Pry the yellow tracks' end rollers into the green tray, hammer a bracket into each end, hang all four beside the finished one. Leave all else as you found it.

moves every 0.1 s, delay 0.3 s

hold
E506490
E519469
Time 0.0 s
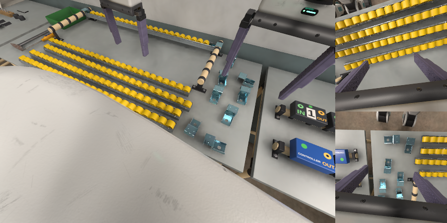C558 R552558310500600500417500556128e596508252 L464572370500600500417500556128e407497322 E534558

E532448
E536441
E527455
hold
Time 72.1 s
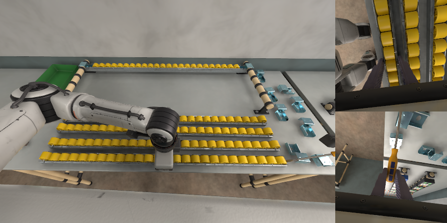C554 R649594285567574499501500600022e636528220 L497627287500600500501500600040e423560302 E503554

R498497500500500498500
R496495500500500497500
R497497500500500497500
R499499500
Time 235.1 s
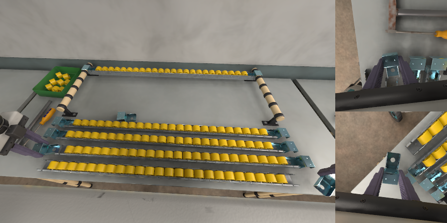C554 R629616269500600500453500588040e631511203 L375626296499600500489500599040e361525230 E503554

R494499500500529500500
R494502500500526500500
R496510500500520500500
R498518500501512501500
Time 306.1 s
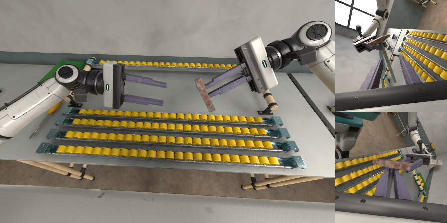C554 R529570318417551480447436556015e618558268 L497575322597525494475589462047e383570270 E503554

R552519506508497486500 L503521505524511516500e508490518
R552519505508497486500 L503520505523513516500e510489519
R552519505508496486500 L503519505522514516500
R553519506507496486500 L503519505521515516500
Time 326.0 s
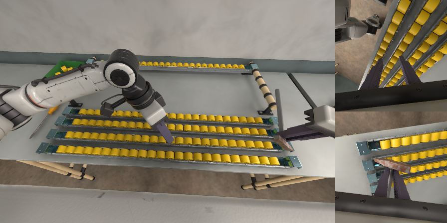C554 R594603301479595523409472532014e636523218 L498601302536593489444530577047e403558295 E503554

R459484509498503518500 L498485512488483493500
R460485509498503518500 L498484512487484493500
R459485508497503518500 L499484511486484493500
R459485508497503518500 L498484511486484493500
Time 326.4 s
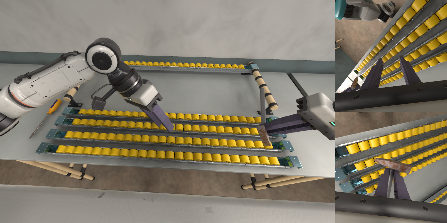C554 R576597305455587522422450538014e637528222 L497594307550585485431550553047e397559291 E503554

R460484508496503518500 L498484512486484493500
R460484508496503518500 L498484512485485494500
R460483508495502518500 L498484512484486494500
R460483508495501518500 L498484512483486493500
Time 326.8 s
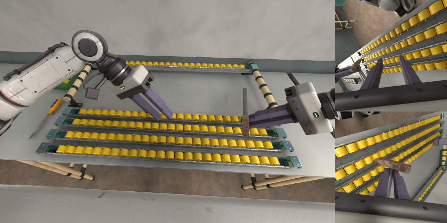C554 R558591308435573520440434545014e637534229 L496587313563576481428565523047e393559287 E503554

R460483508495501518500 L498484512483487494500
R461483508495501517500 L498484512483488494500
R462483508494500517500e493519521 L498483512482488494500
R461483507494500517500 L497484512481488494500
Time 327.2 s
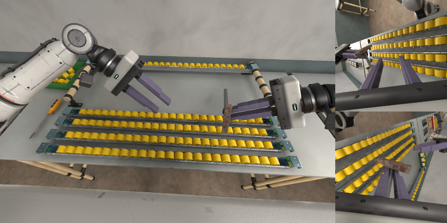C554 R540584312418554516460424552014e635543237 L495580318573564478433574491047e392560286 E503554

R461483507494500517500 L497484512481489495500
R462483506493499517500 L498483512481490495500
R463482507493498517500 L498482512481491494500
R463482508493498517500 L500485510482492495500
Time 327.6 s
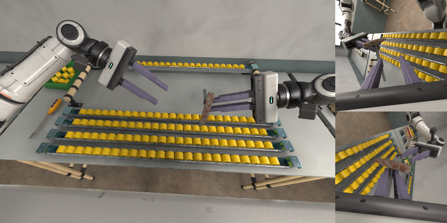C554 R523576315406533512480422559014e631552246 L494573323583551475444572459047e392561285 E503554

R462483508493498517500 L511496503489495497500e504502502
R465484507493498516500 L524507495496498499500e507505503
R479490504496499510500 L526511492e509507503
R494496501 L521509493e508506503
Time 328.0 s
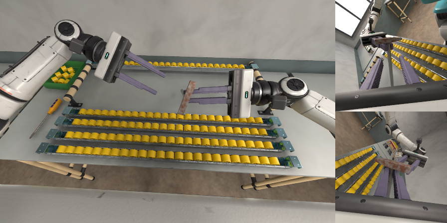C554 R507569319401509506497426568014e622565256 L495568327589539474454562437047e393562286 E503554

L512505496
L504502499
hold
hold
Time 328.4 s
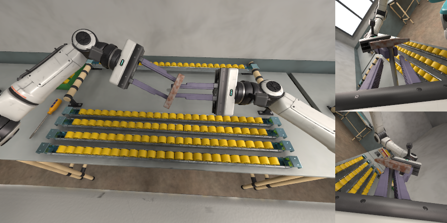C554 R501566320400501505503429570014e618569259 L504571324589538474454562436047e396564287 E503554

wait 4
R500500500 L500502499498500495500
L500503499497500492500
L500503500498500494500
hold
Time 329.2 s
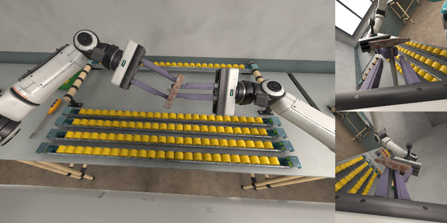C554 R501566320400501505503429570014e618569259 L504571324589538474455562436047e396565287 E503554

hold
hold
L500500500500500500460
L500500500500500500460
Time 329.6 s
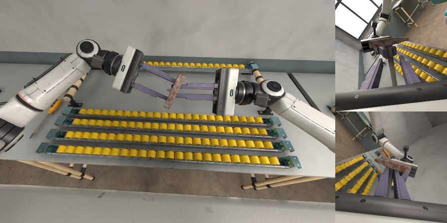C554 R501567320400501505503429570014e618569259 L504572324591530473459564434047e397568285 E503554

L501500500500500500460
hold
hold
L499499500500500500476
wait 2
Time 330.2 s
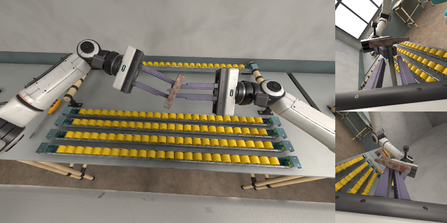C554 R501567320400501505503429570014e618569259 L505572324591530473459564434015e397568285 E503554

L500500500
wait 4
R500499499500500501533
hold
hold
hold
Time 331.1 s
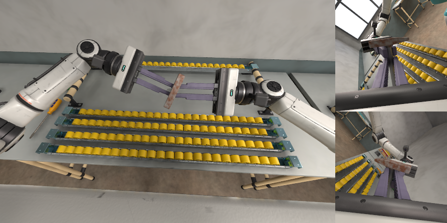C554 R501567320400501505503429570014e618570259 L505572324591530473459563434015e397568285 E503554

hold
hold
hold
hold
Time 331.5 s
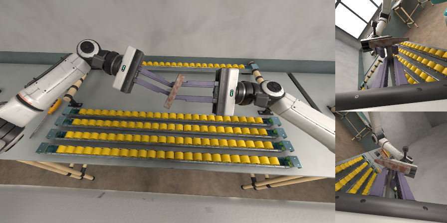C554 R501566319400500505503429570046e618570259 L505573324591531473459563434015e397568285 E503554

R509501500500500499500 L494498501
R525502499501500498500e507500486 L482498503501501501500
R533505496507499495500e510499482 L467501503504501504500
R528512494514498490500 L455506502507502507500
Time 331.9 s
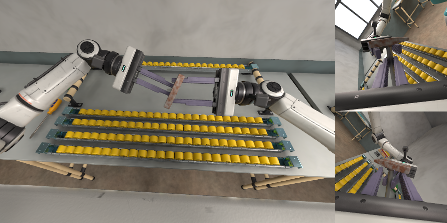C554 R503566319400501505503429570047e618569258 L504572324591531473459564434015e396567285 E503554

R521517493520497485500 L448511500508503510500
R518519492524496483500 L445512501509503511500
R518520492524494482500 L445512500509503511500
R518521492524493482500 L445512500509503510500e479482485
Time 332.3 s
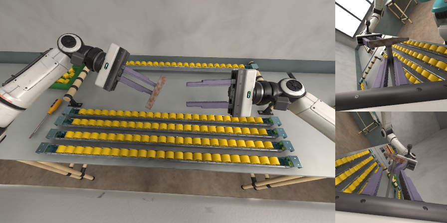C554 R515571317401514504491417556047e623566252 L486575325587542474451565441015e388563281 E503554

R518521492523491481500 L444512501508504510500
R518520492523489481500 L444512501508504511500
R518520493522488482500 L445512501508504511500
R518520492521487482500 L445512501508504511500
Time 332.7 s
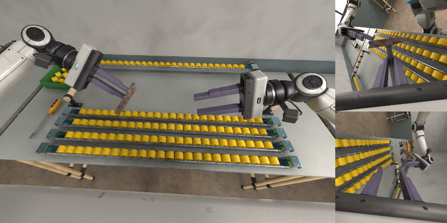C554 R523580314408539504463409521047e627560249 L462580326578558477439563453015e379556274 E503554

R519521492520485482500 L444512501508504511500
R520520492519484482500 L444512501508504511500
R520520492518483482500 L444511501507505511500
R519519491517481482500 L444511501507505512500
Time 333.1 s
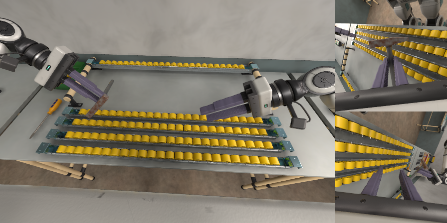C554 R531589311421561503439422483047e629556249 L437586326566573480426557464015e373551268 E503554

R520519492515480482500 L444511501507505512500
R520519492514479482500 L444511501507505511500
R520518492513478482500 L444512501506505511500
R520518492512478482500 L445514502506505512500e495491493
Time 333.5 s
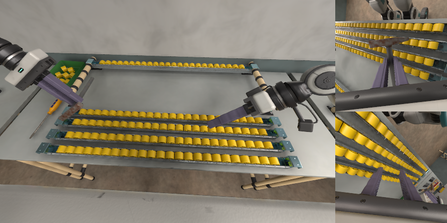C554 R540598307439579502432449447047e629554250 L413591326551585485415547476015e370547263 E503554

R521518492510477482500 L445516502506506512500
R521518491508476483500 L445516501506506511500
R521517492507476483500 L446517501505505511500
R521517492506475483500e496498510 L446519501505505512500
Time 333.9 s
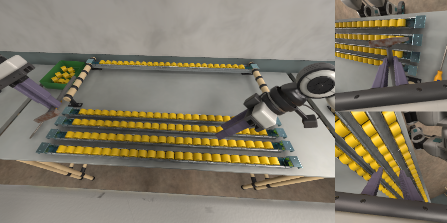C554 R549605304462593501445479419047e628554252 L389597327535593489407534488015e367543259 E503554

R521517492504474482500e496495513 L447522501505505512500
R522516492502475482500e495500512 L449525501504505511500
R517512494501481487500 L452527502504505511500
R508506497500491494500 L454530502504505511500
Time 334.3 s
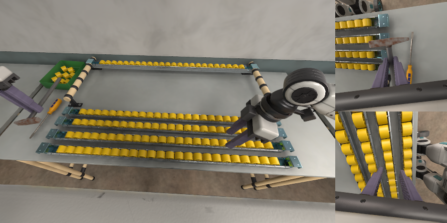C554 R558613300487599500477497403047e627553256 L365606327518598495402518498015e366543257 E503554

R502501499500498498500 L461531501503505509500
L472530501502503506500
L484526501501501504500
L495521501
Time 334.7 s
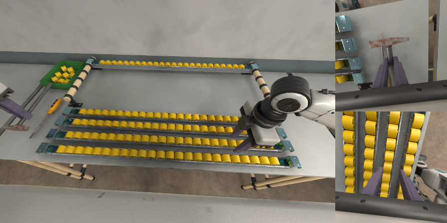C554 R562616299500600500495500400047e626554258 L345619327504600499400504506015e367545257 E503554

L500514500
hold
hold
L500500500
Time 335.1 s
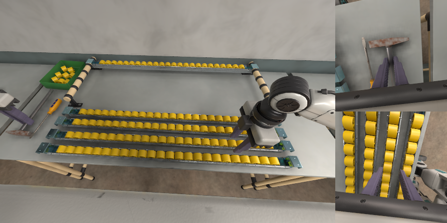C554 R562616299500600500494500400047e626554259 L341628328500600500400500507015e368549259 E503554

hold
hold
L500500500501500500531
hold
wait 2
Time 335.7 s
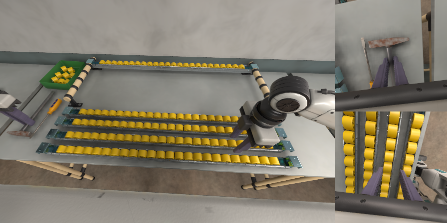C554 R562616299500600500494500400047e625554259 L341628328500600500400500507015e368549259 E503554

hold
hold
hold
hold
